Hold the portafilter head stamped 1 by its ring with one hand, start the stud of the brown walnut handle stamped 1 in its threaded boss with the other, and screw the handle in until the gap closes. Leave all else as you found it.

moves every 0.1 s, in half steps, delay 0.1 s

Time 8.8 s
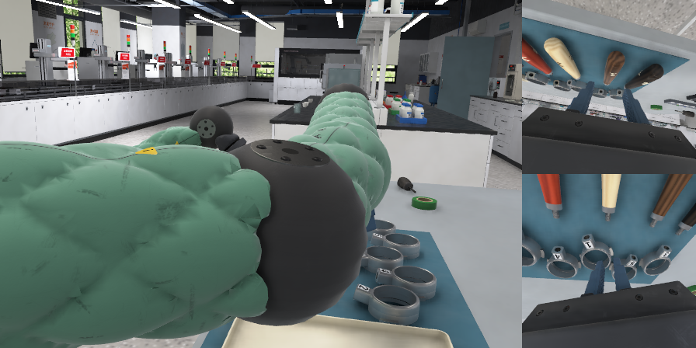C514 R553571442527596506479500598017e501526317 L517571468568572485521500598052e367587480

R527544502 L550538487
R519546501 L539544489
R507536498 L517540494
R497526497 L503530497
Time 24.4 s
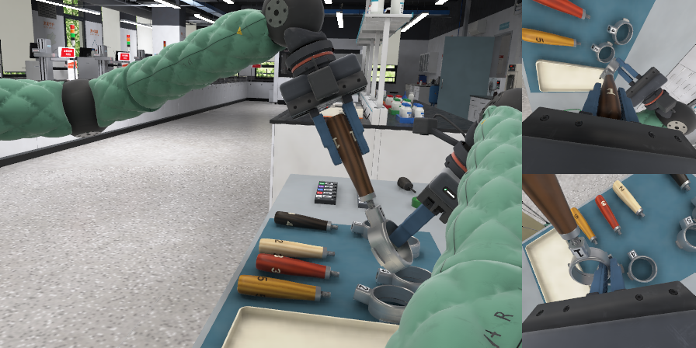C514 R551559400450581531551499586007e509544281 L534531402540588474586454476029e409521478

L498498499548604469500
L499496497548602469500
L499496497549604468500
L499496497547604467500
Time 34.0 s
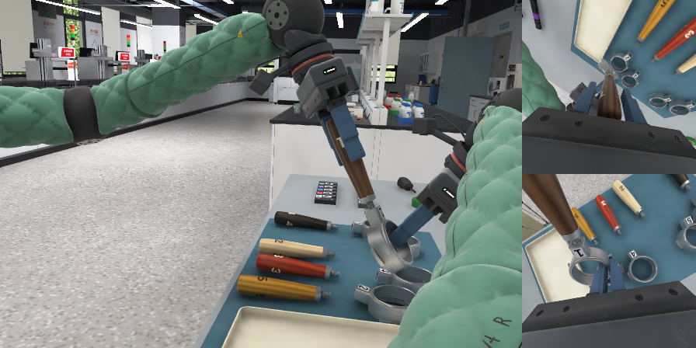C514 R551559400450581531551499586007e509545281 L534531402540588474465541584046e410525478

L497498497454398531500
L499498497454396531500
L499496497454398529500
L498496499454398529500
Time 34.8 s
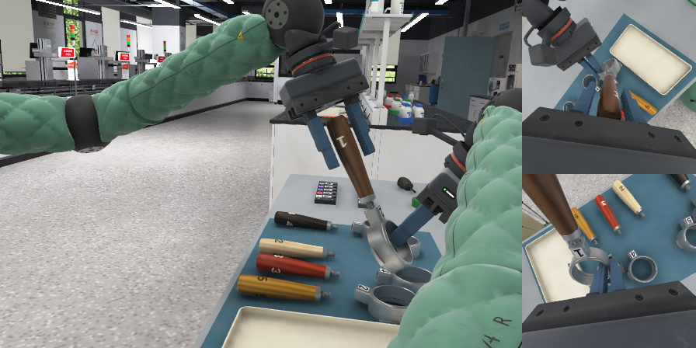C514 R551559400450581531551499586007e509545281 L534531402540588474415525453046e411529476

L497498497477450515500
hold
hold
L498496499500500500500
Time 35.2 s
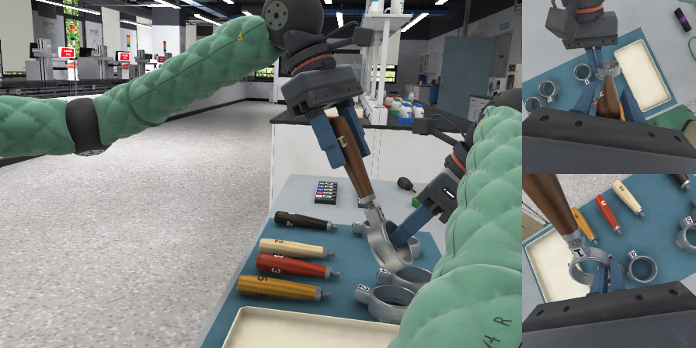C514 R551559400450581531551499586007e509545281 L534532402540588474427513433046e411530476

hold
L498496499500500500460
L498496499502502501460
L498496499508516495460
L499496497524552483500
L498496499538586474500
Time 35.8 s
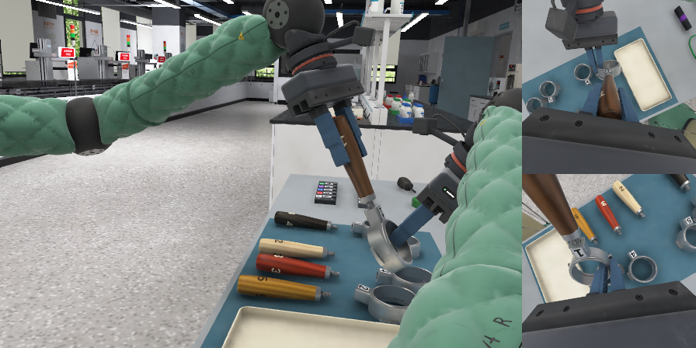C514 R551559400450581531552499586007e509545281 L534532402540588474422518440029e411530476

L498496499546600471500
L496496499546602469500
L497496497546602469500
L499496497546602469500
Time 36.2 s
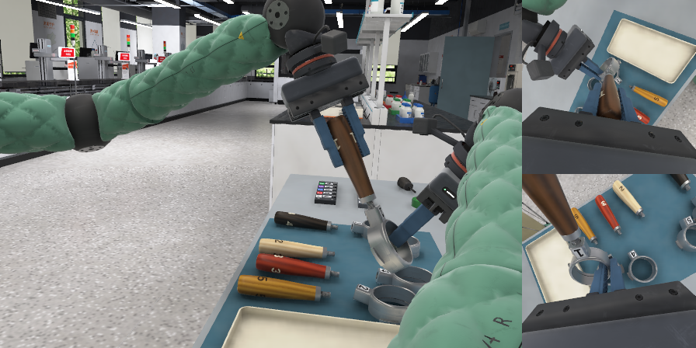C514 R551559400450581531552499586007e509545281 L534532402540588474411544513029e411528477

L499496497546602469500
L498496499546604469500
L496496499546606469500
L496496499546604469500
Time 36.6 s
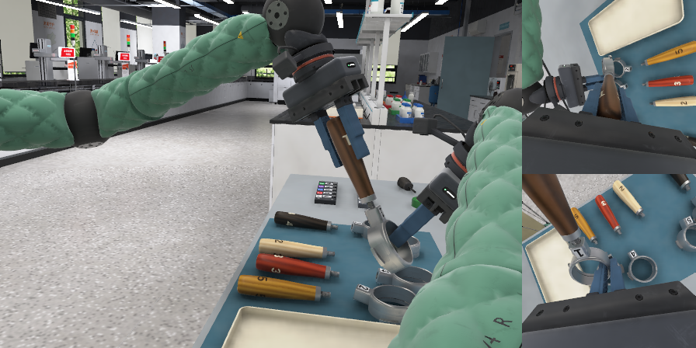C514 R551559400450581531552499586007e509545281 L534532402540588474456543579029e410526477

L497496497546604469500
L499496497546604471500e509492493
L499496497548604469500
L496496499546604469500
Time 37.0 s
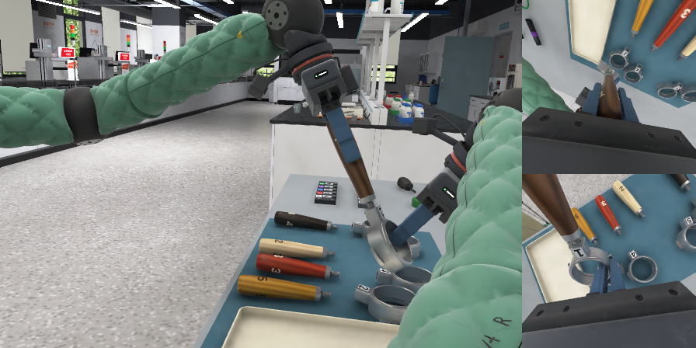C514 R551559400450580531552499586007e509545281 L534531402540588474531514594029e410523478

L496498499546604469500
L498496499548604471500
L499496497548600471500
L497496497548602469500
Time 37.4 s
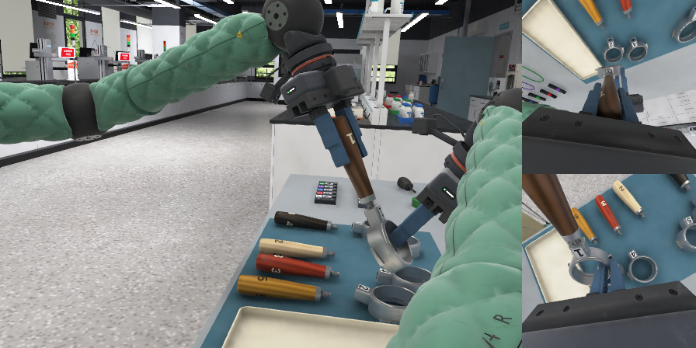C514 R551559400450580531552499586007e509545281 L534532402540588474585476547029e409522478

L496496499546602469500
L496496499548606469500
L498496499548606469500
L499496497548602471500
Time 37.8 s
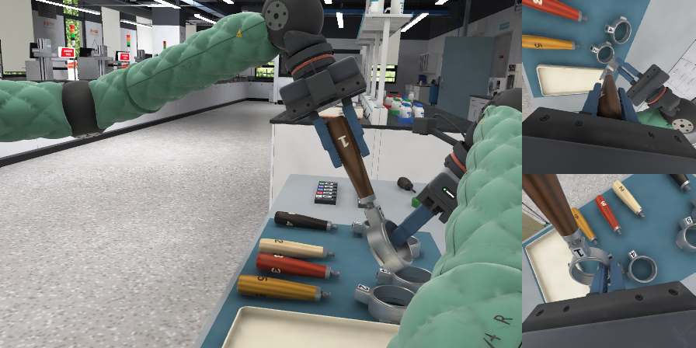C514 R551559400450581531552499586007e509545281 L534532402540588474583453470029e409521478

L498496499548604469500
L496496499548604469500
L496496499548606469500
L498496499548604469500
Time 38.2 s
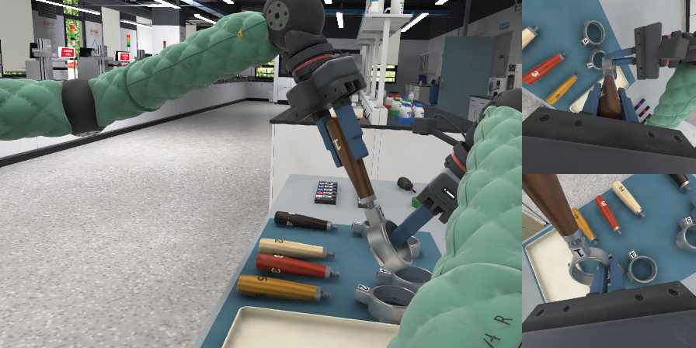C514 R551559400450581531552499586007e509545281 L534532402540588474527461412029e409520479

L498496499546602469500
L498496499541588473517
L499496497525552484500
L499496497503504499500
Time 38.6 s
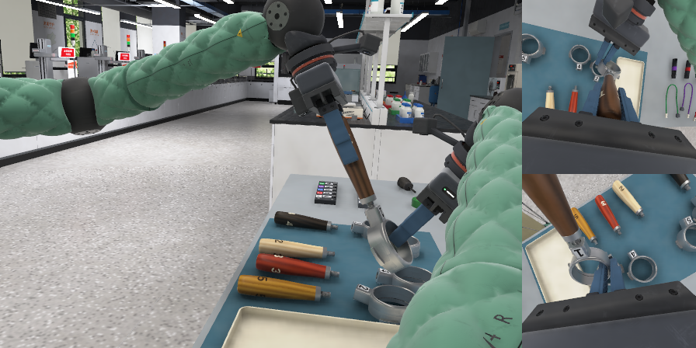C514 R551559400450581531552499586007e509545281 L534532402540588474460490409040e409520479

L497496497480452514500
L496496499463416524500
L496496499454398529500
L498498499454396531500e509506493
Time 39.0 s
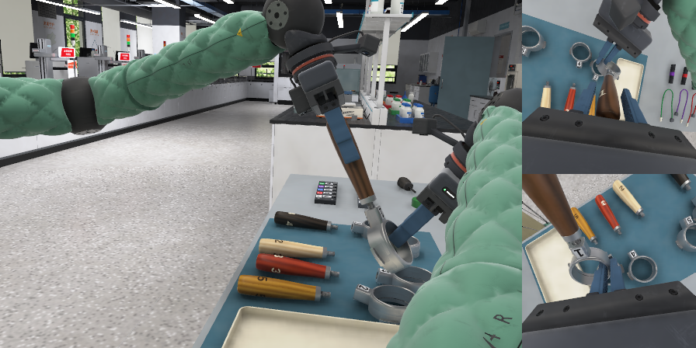C514 R551559400450581531551499586007e509545281 L534532402540588474508469405046e409521479

L499498497454396531500
L499496497454396531500
L499496497452396531500
L496496499452396531500
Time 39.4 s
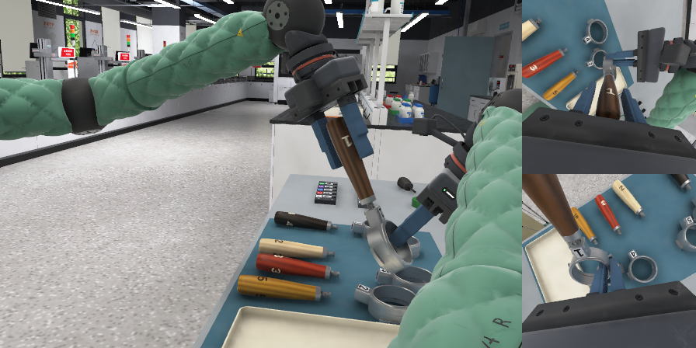C514 R551559400450581531551499586007e509545281 L534532402539588474567453442046e409521478

L496498499454398529500
L499496497454398529500
L499496497454396531500
L499496497454396531500
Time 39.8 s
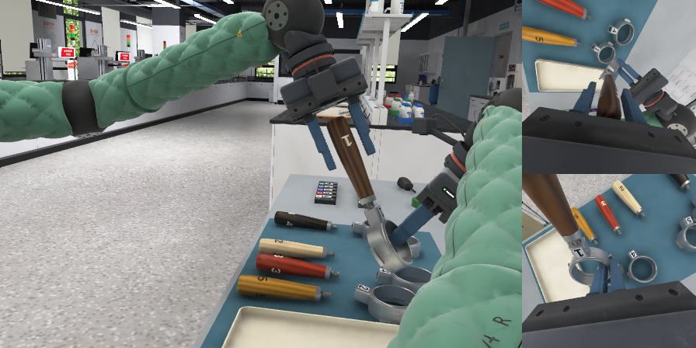C514 R551559400450581531551499586007e509545281 L534532402540588474591464519046e409522478

L498498499454398529500
L496498499454396529500
L496496499454396531500
L499496497454398531500
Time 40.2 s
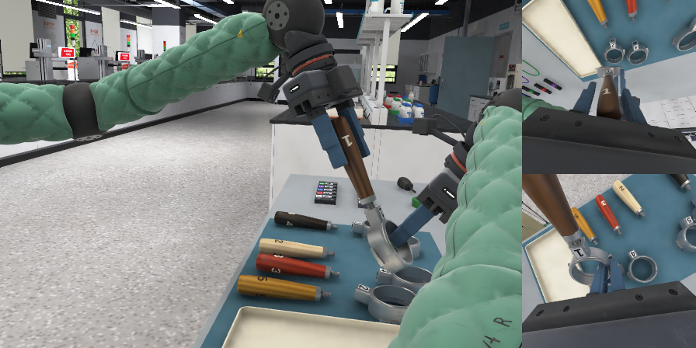C514 R551559400450581531551499586007e509545281 L534532402540588474556499583046e410523478

L499496497454398529500
L499496497454394531500
L498496499454394531500
L498498499452394531500
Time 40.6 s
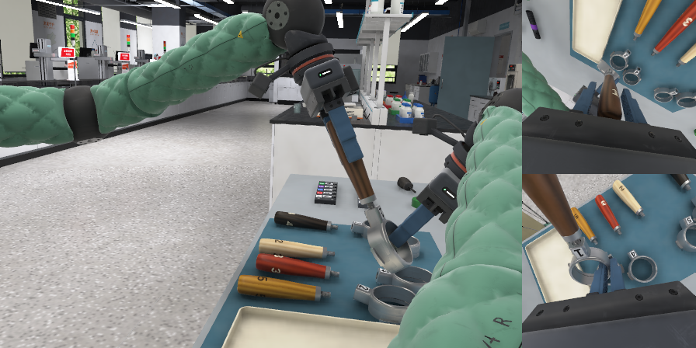C514 R551559400450581531551499586007e509545281 L534532402539588474484534592046e410525477

L496498499454398529500
L497496497454398531500
L499496497454398531500
L498496499454396531500
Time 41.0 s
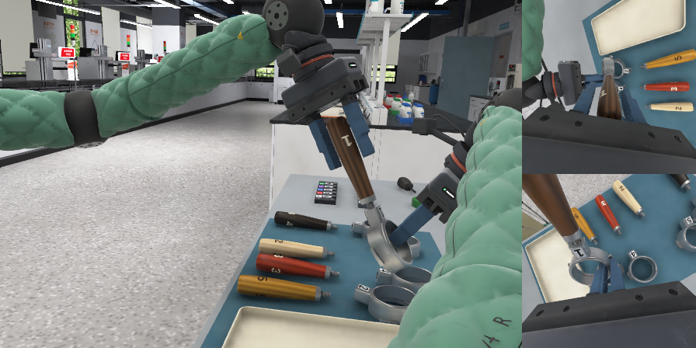C514 R551559400450581531551499586007e509545281 L534532402539588474423547542046e411527477

L498498499454394531500
L499496497454398529500
L499496497454396531500
L496496499459408529500
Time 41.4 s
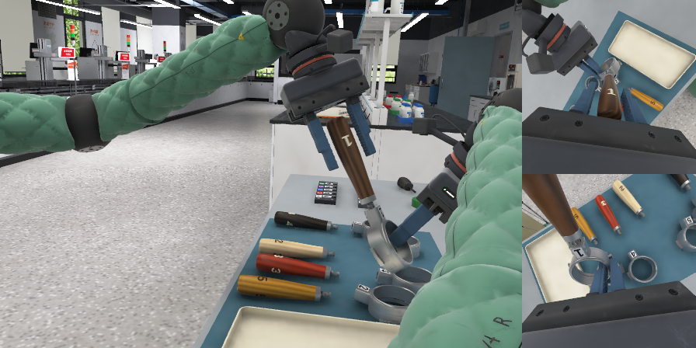C514 R551559400450581531551499586007e509545281 L534532402540588474412529464046e411529476

L496498499476446517500
L499498497492480505500
L499496497
hold
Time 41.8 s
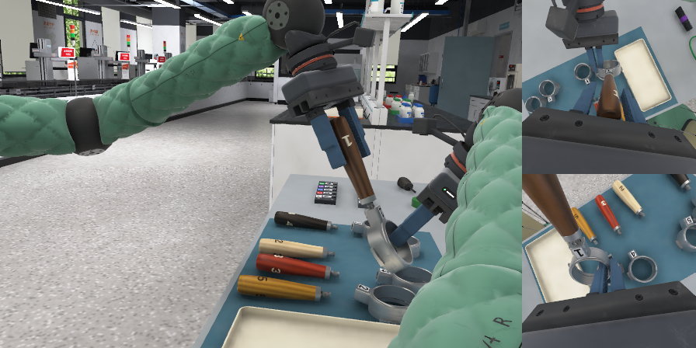C514 R551559400450581531551499586007e509545281 L534532402540588474427513433046e412530476

hold
hold
L497496497
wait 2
L498496499498500499460
L498498499501508496460
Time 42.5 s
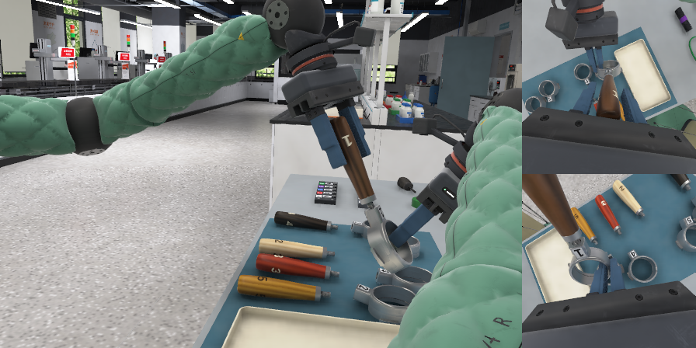C514 R551559400450581531551499586007e509545281 L534532402540588474427513433045e411530476

L498498499518540486460
L499498497535578475490
L499496497546598471490
L498498499546602469490
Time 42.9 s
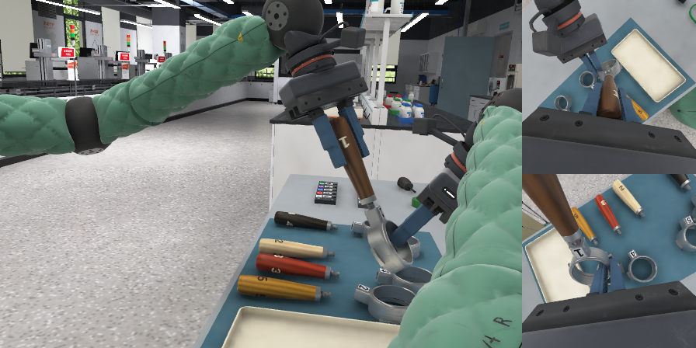C514 R551559400450581531552499586007e509545281 L534532402540588473409534476029e411529476

L498498499547604467500
L498498499546602469500
L499496497546602469500
L499496497547604467500
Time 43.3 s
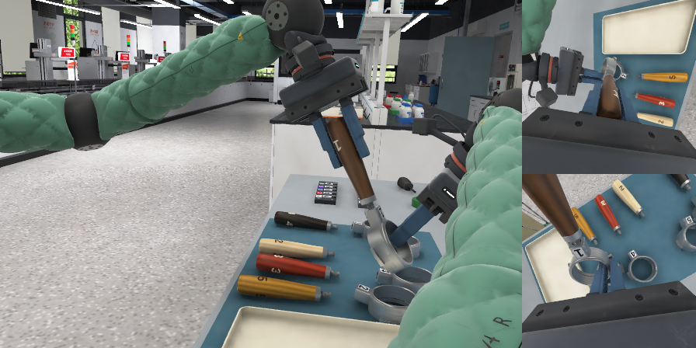C514 R551559400450581531552499586007e509545281 L534532402540588473430548553029e410527477

L499496497547602467500e503496497
L499496497546602469500
L499496497547604467500
L499500497547604467500
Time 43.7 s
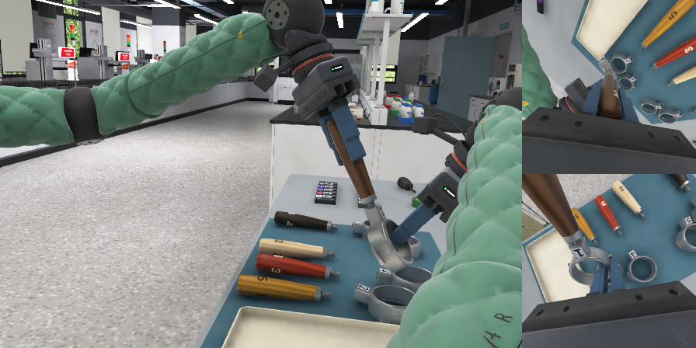C514 R551559400450581531551499586007e509545281 L534532402540588474497530595029e410525478

L499498497546602469500
L499496497546604469500
L499496497547604467500
L499496497547606467500
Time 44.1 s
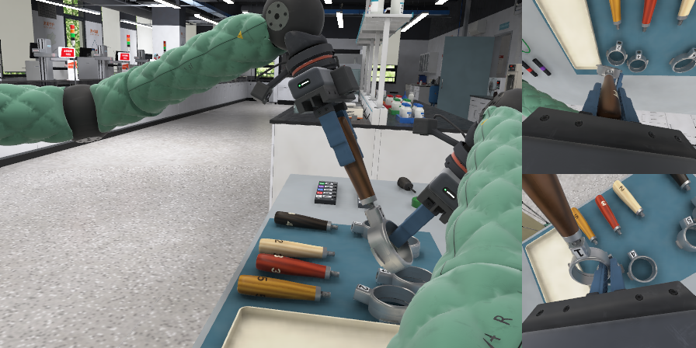C514 R551559400450581531551499586007e509545281 L534532402540588474566492575029e409524478

L499496497546602469500
L499498497546604469500
L499498497546604469500
L497498497546602469500
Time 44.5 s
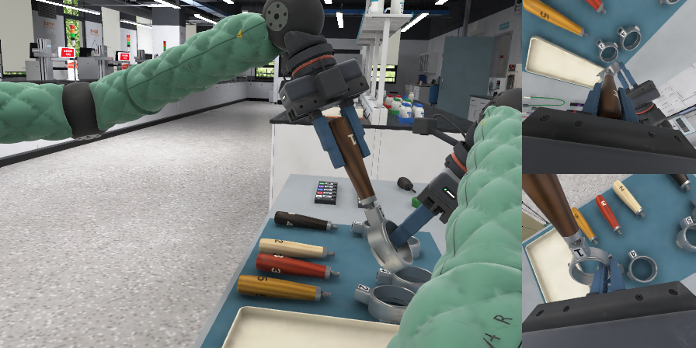C514 R551559400450581531551499586007e509545281 L534532402540588474590457496029e409522478

L497496497546604469500
L497498497546604469500
L499496497546604469500
L499498497546604469500
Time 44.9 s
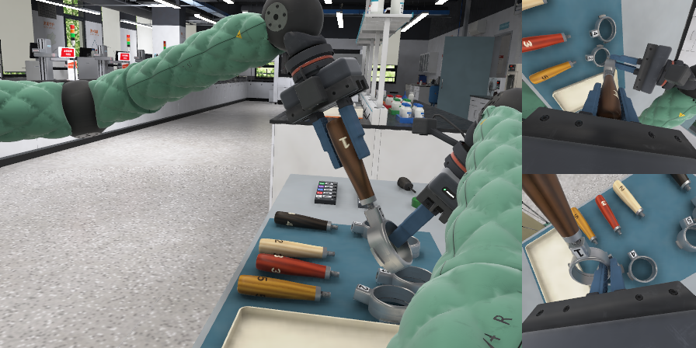C514 R551559400450581531551499586007e509545281 L534532402540588474558453433029e409522479

L499496497548604469500
L497498497549604468500
L497498497546602469500
L499498497544598470517e506496496
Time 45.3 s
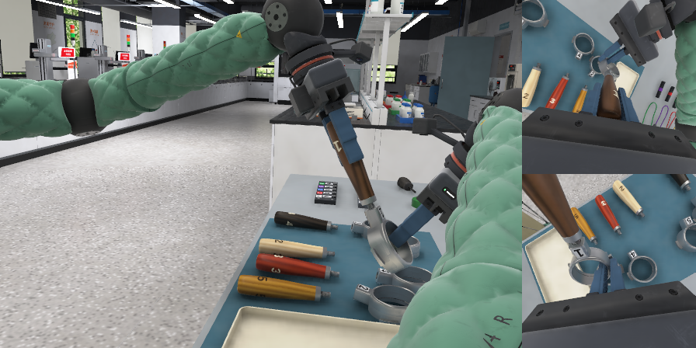C514 R551559400450581531551499586007e509545281 L534532402541588474486477404029e408521479

L499496497529566481500
L498496499510520495500
L498496499485466511500
L498496499465424523500
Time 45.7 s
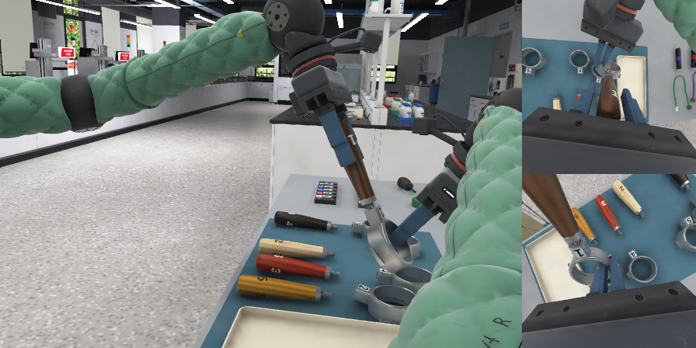C514 R551559400450581531551499586007e509545281 L534532402540588474467487407046e408519479

L498496499455402528500
L498496499454398529500
L497498497454396531500
L497496497451396532500
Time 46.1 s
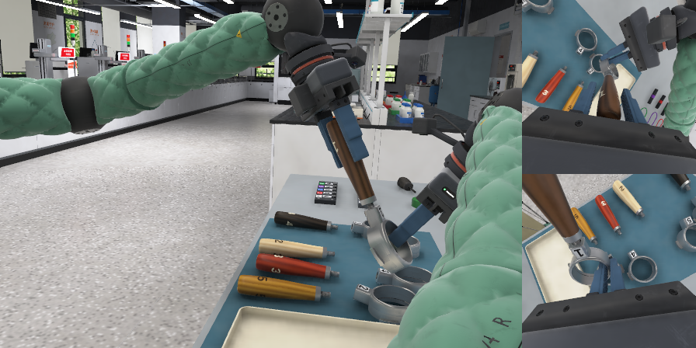C514 R551559400450581531551499586007e509546281 L534532402540588474538458418046e408520479

L497496497452396531500
L498496499452396531500
L499498497454398531500
L499498497454396531500
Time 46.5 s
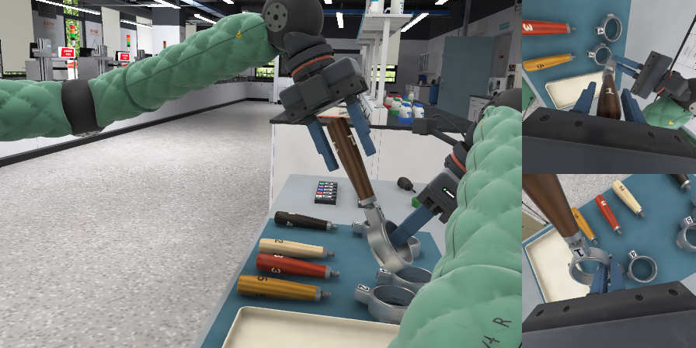C514 R551559400450581531551499586007e509546281 L534532402540588474587455483046e409521479

L499496497454396531500
L497496497452398531500
L496496499452398531500
L498496499452396531500
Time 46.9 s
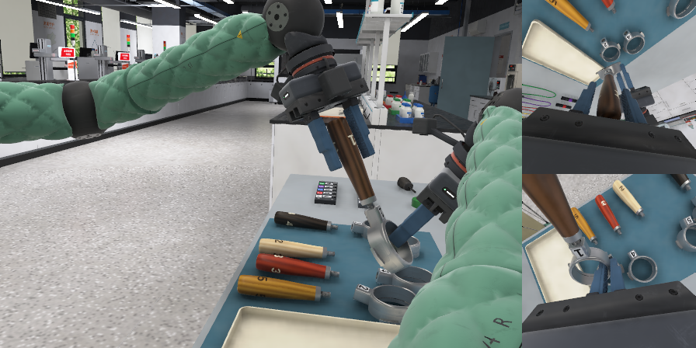C514 R551559400450581531551499586007e509546281 L534532402540588473574486566046e409523478

L498496499454396531500
L499498497453396533500
L497498497454396531500
L499496497454396531500
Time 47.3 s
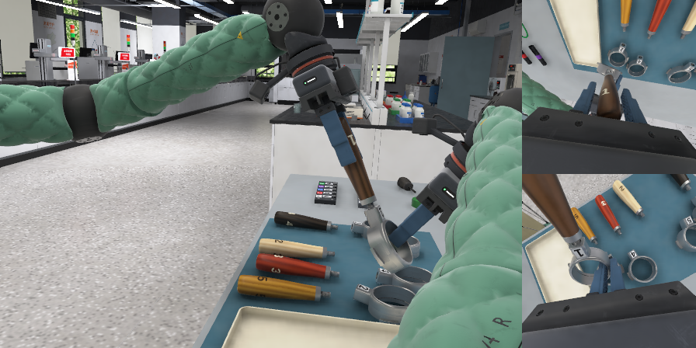C514 R551559400450581531551499586007e509546281 L534532402540588474508525596046e410524478

L498496499454398529500
L499496497454398531500
L497496497454398531500
L497496497452396531500
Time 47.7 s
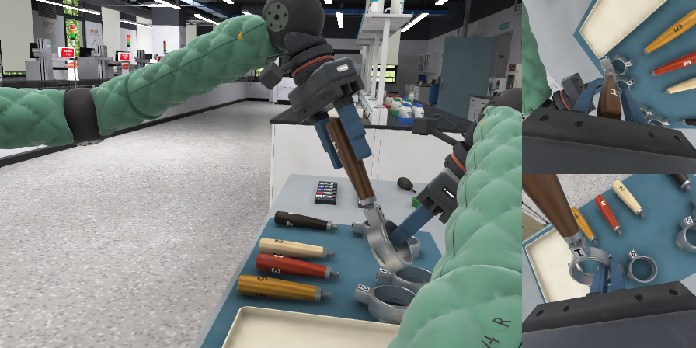C514 R551559400450581531551499586007e509546281 L534532402540588474446546571046e410526477

L498498499452396531500
L498498499454398531500
L498496499454398531500
L498496499454398531500
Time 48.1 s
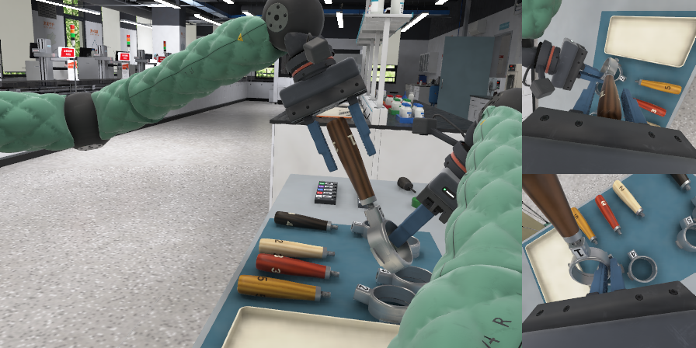C514 R551559400450581531551499586007e509546281 L534532402540588474408539489046e411528477

L498496499454398531500
L497496497454402529500
L497496497469432520500
L497498497486470509500
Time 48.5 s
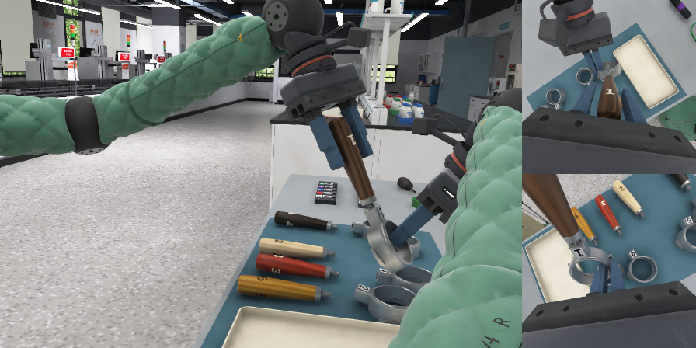C514 R551559400450581531551499586007e509546281 L534532402540587473426515435046e411530476

hold
hold
L498498499502502501460
L498498499505508498460
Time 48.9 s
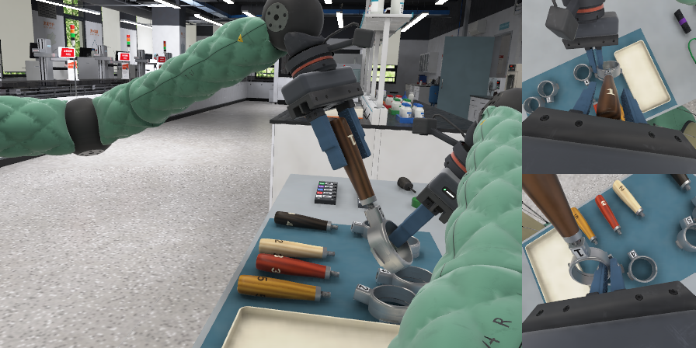C514 R551559400450581531551499586007e509546281 L534532402540588473427513433046e411530476

L498498499520540488460
L498496499537578476471
L498496499546598471500
L498496499548604469500
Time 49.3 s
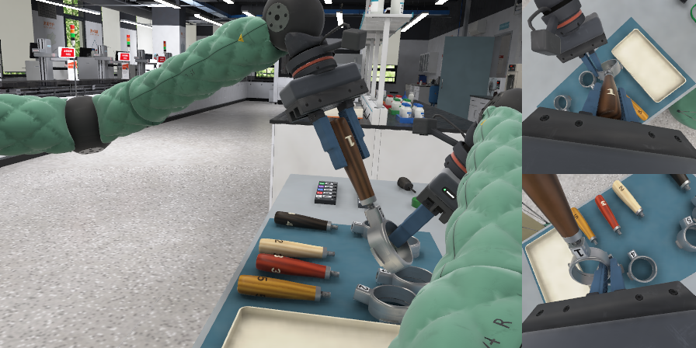C514 R551559400450581531552499586007e509546281 L534532402540588474409534475029e411529477

L498496499549604468500
L498496499548604469500
L498496499548604469500
L499498497546602469500
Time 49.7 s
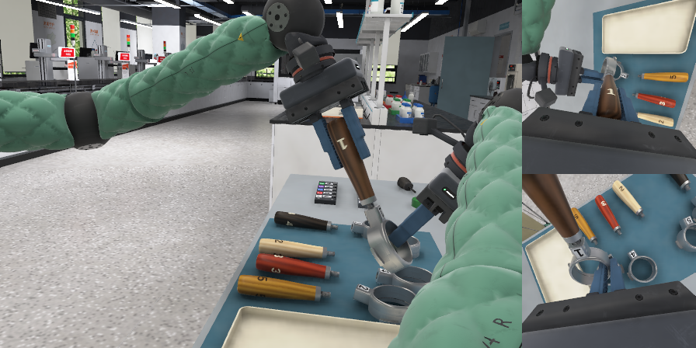C514 R551559400450581531552499586007e509546281 L534532402540588474430547554029e410527477

L496498499546602469500
L496496499548604469500
L498496499548602469500
L499498497548604469500
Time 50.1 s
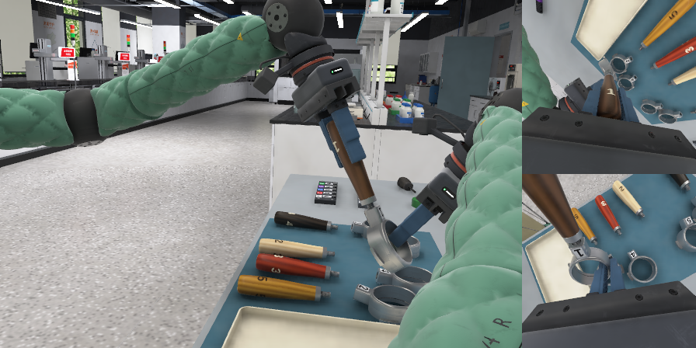C514 R551559400450581531552499586007e509546281 L534532402540588474507526596029e410525478

L499498497546602469500
L499496497548602469500
L498496499548604469500
L496496499548606469500
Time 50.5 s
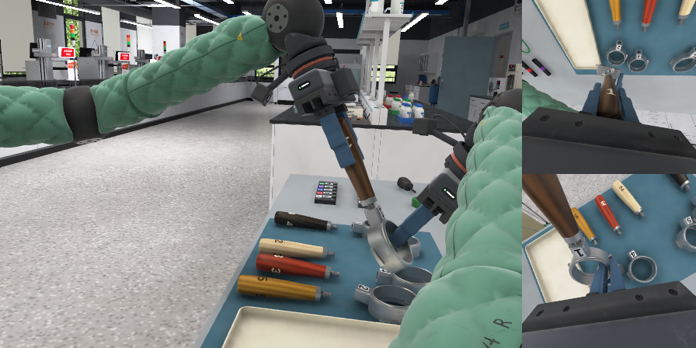C514 R551559400450580531552499586007e509546281 L534532402540588474565493575029e410524478

L496498499548604469500
L499496497548602469500
L499496497548602469500
L498498499548604469500
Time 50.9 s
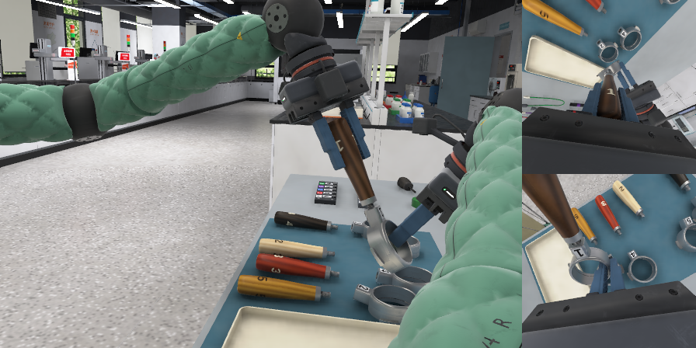C514 R551559400450581531551499586007e509546281 L534532402540588474590457495029e409523478

L498498499548604469500
L498498499548604469500
L499496497548604469500
L496496499548602469500
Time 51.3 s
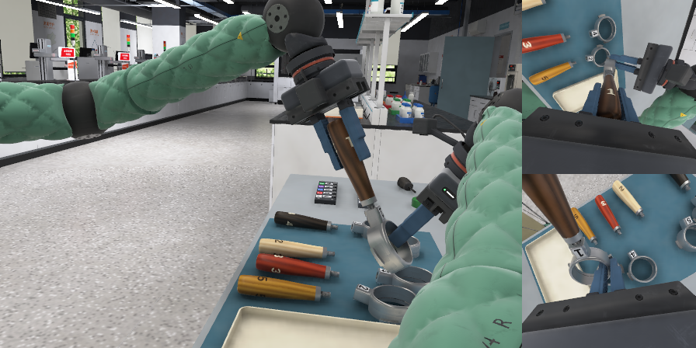C514 R551559400450581531552499586007e509546281 L534532402540588473557454432029e409522478

L496496499548602469500
L498496499548604469500e509496493
L499496497548602469500
L499496497546596471517
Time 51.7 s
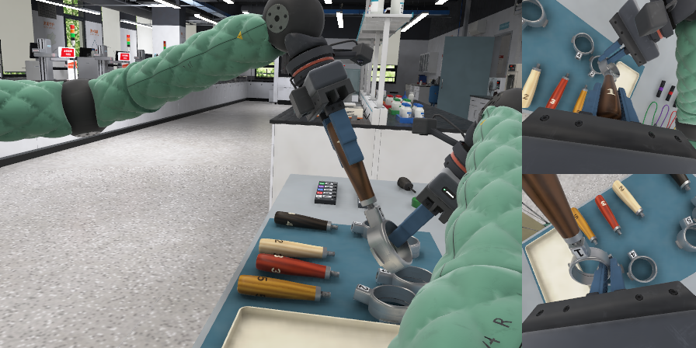C514 R551559400450581531552499586007e509545281 L534532402540588474486478404029e409520479

R497496497 L496498499531564480500
L498496499511522494500
L498496499486466509500
L499496497465424523500
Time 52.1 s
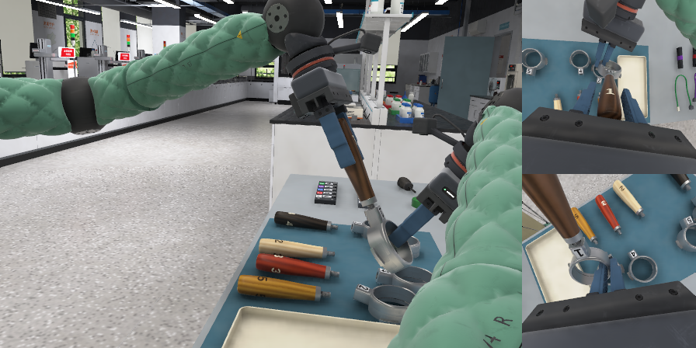C514 R551559400450581531551499586007e509545281 L534532402540588474474484405046e409520479

L497498497457404528500
L497498497452396531500
L498496499452396531500
L498496499452396531500
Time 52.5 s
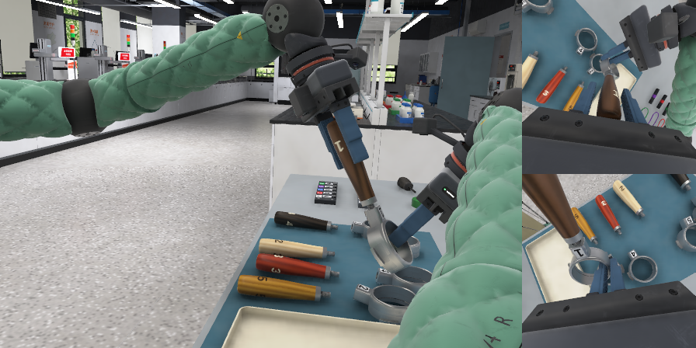C514 R551559400450581531551499586007e509545281 L534532402540588474538458418046e409521479

L499496497454396531500e513508490
L497498497454398531500
L499496497454398529500
L498498499454398529500
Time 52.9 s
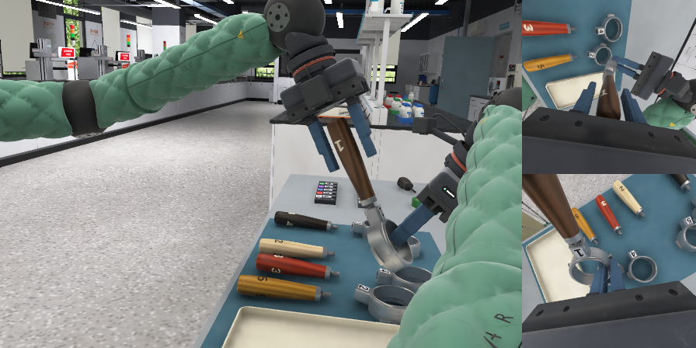C514 R551559400450581531551499586007e509545280 L534533402540588474587455481046e409522478

L499496497452396531500
L496498499454398531500
L496496499454396531500
L498496499454396529500e509508493
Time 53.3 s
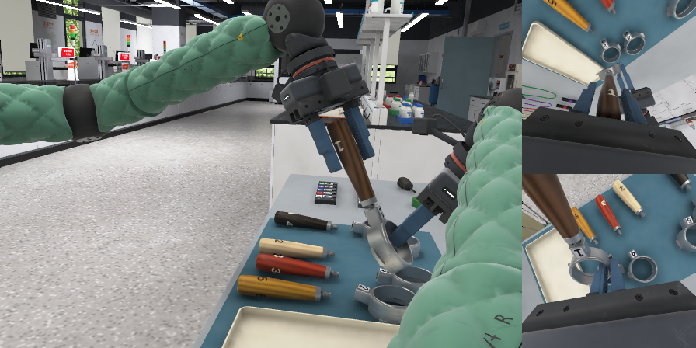C514 R551559400450581531551499586007e509545280 L534533402540588474579482558046e410524478

L499496497454398529500
L499496497454398529500
L499494497452396531500
L496496499452396531500
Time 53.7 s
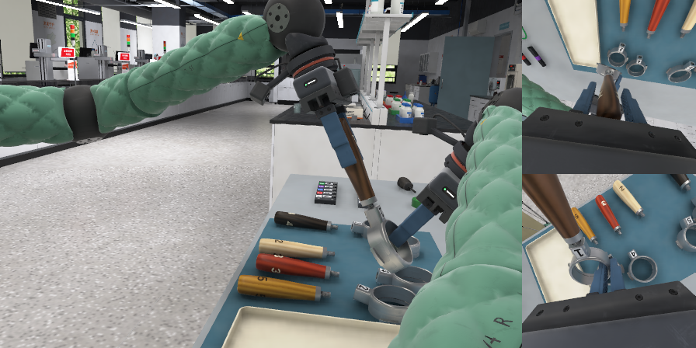C514 R551559400450581531551499586007e509545281 L534532402540588474520519596046e410525478

L496496499452396531500
L499498497454398531500
L499498497454396531500
L499498497454396531500
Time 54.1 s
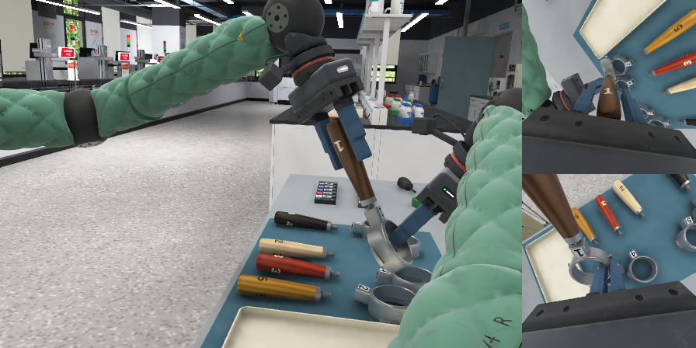C514 R551559400450581531551499586007e509545281 L534532402540588474446546571046e410527477

L498496499454396531500
L498496499454398531500
L496496499454396531500
L496498499454396531500
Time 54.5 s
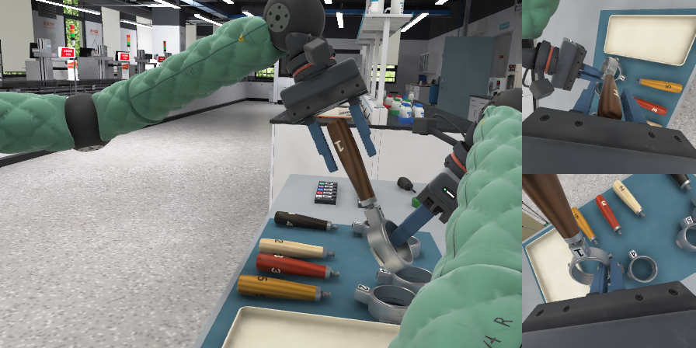C514 R551559400450581531551499586007e509545281 L534532402540588474408539490046e411529476

L499496497452394531500
L499498497454400529500e510512491
L499498497470434521500
L498496499488470508500
